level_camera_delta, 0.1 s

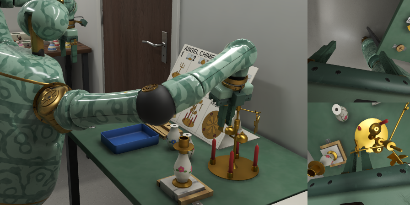R 208 464 1107, -8 98 18, 90 -1 44, 14. L -349 434 1714, 0 100 0, 54 0 -84, 110. Base. Camera 636, 0 35 94, 100 -1 0

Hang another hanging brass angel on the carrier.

R500498500500500500501 L500500500 B500500500
